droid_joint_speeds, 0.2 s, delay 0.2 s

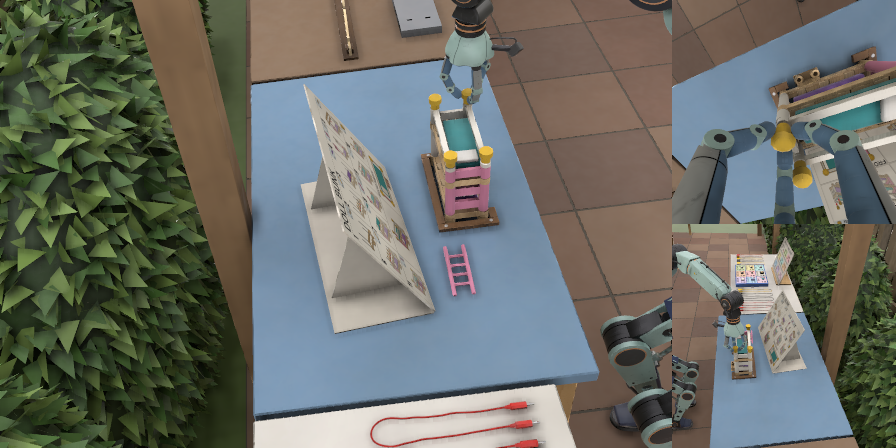R joints 40 31 75 7 66 -81, 435 -369 186, 0 -1 -100, 78 62 0, 21, tips 0 -19 146, 15 9 146, -16 10 146. Torso joints 196. Base. Camera 720 925 1164, 1 -70 -71, -99 8 -10

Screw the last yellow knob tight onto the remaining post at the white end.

[-0.01, -0.01, 0.00, -0.04, 0.02, 2.24, 0.96, 0.000, 0.000, 0.000, 0.000, 0.000, 0.000, 0.000, 0.000, 0.000, 0.000, 0.000, 0.000, 0.00]
